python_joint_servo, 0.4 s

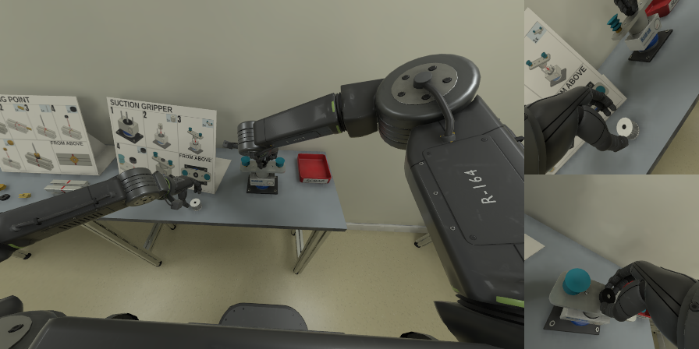R joints 110 2 -123 89 -107 69 -67, 558 25 123, 0 0 -100, 94 -34 0, 20, tips 12 24 104, 20 57 105, 5 56 104, -8 34 53, -18 33 48. L joints 44 75 -62 128 46 -54 44, 446 256 62, 1 0 -100, -96 29 0, 45, tips 13 -10 105, 20 -68 105, 5 -68 106, -8 -34 56, -18 -33 50. Torso joints 707. Base. Head 3 49. Camera 131 6 554, 66 3 -75, 5 -100 0
right.servo_j([1.919, 0.036, -2.153, 1.552, -1.859, 1.203, -1.178])
right.gripper.move(0.020)
right.move_thumb(0.012, 0.024, 0.104)
right.move_index(0.020, 0.057, 0.105)
right.move_middle(0.005, 0.056, 0.104)
right.move_ring(-0.008, 0.034, 0.053)
right.move_little(-0.018, 0.033, 0.048)
left.servo_j([0.770, 1.314, -1.085, 2.235, 0.801, -0.943, 0.762])
left.gripper.move(0.045)
left.move_thumb(0.013, -0.010, 0.105)
left.move_index(0.020, -0.068, 0.105)
left.move_middle(0.005, -0.068, 0.106)
left.move_ring(-0.008, -0.034, 0.056)
left.move_little(-0.018, -0.033, 0.050)
torso.move(0.707)
base.move(0.000, 0.000, 0.000)
head.move(0.050, 0.850)

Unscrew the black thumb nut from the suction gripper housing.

right.servo_j([1.881, 0.208, -2.100, 1.667, -2.026, 0.970, -1.566])
right.gripper.move(0.005)
right.move_thumb(0.015, 0.050, 0.094)
right.move_index(0.018, 0.042, 0.101)
right.move_middle(0.005, 0.043, 0.099)
right.move_ring(-0.008, 0.033, 0.050)
right.move_little(-0.017, 0.033, 0.045)
left.move_thumb(0.012, -0.010, 0.105)
left.move_middle(0.005, -0.067, 0.106)
left.move_ring(-0.009, -0.034, 0.055)
left.move_little(-0.018, -0.033, 0.049)
head.move(0.051, 0.850)
